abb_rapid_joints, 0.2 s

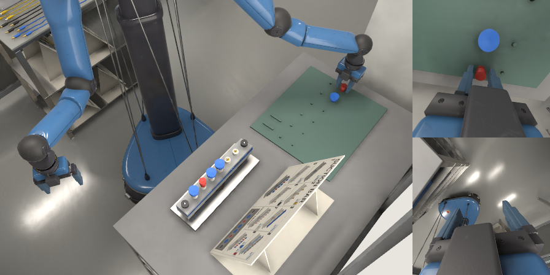R joints 24 9 105 0 -114 -24, 445 -377 145, 0 0 -100, 0 -100 0, 94. L joints 69 34 46 0 -80 -127, 270 722 34, 0 0 -100, -85 -53 0, 36. Torso joints 743. Base. Camera 1078 -38 1207, -53 12 -84, 27 96 -4
T_ROB_R: MoveAbsJ [24.0,8.9,104.7,0.1,-113.5,-23.9], vmax, fine, tool0;
T_ROB_R: g_MoveTo 94.0;
T_ROB_L: MoveAbsJ [69.4,34.4,45.6,-0.1,-80.3,-127.4], vmax, fine, tool0;
T_ROB_L: g_MoveTo 35.5;
Set_torso [743.2];
Set_base [0.0,0.0,0.0];

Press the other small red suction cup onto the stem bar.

T_ROB_L: MoveAbsJ [69.4,34.5,44.9,-0.1,-79.6,-127.4], vmax, fine, tool0;
Set_base [0.1,0.0,0.0];
